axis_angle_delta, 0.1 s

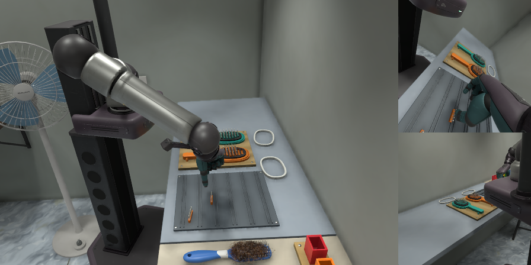R 402 -183 80, 0 1 -100, -15 99 1, 27, tips 15 18 124, 16 75 125, 6 44 74, -10 40 66, -21 39 59. Base. Camera 604 -876 647, -26 83 -49, 96 27 -6

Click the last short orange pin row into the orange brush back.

position: -1.4 -6.5 -0.4; rotation: -0.21 -0.08 -0.97 2.0; gripper: 2.7; thumb: 0.0 0.0 0.0; index: 0.0 0.0 0.0; middle: 0.0 0.0 0.0; ring: 0.0 0.0 0.0; little: 0.1 0.0 -0.1
base: 0.0 0.0 0.0
